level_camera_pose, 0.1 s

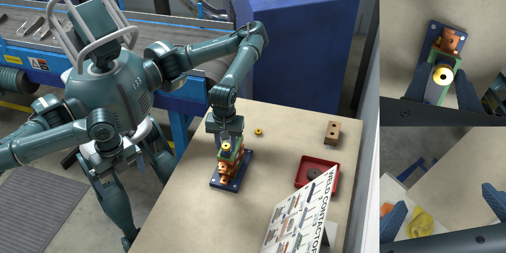R -270 799 644, 0 100 0, 80 0 60, 110. L 16 907 841, 0 100 0, -96 0 27, 37. Base. Camera 1076, -8 69 72, 99 11 0
R432700411500600500580500560110 L504727460500600500404500527037 B500500500

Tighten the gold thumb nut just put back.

L504727460500600500403500477037
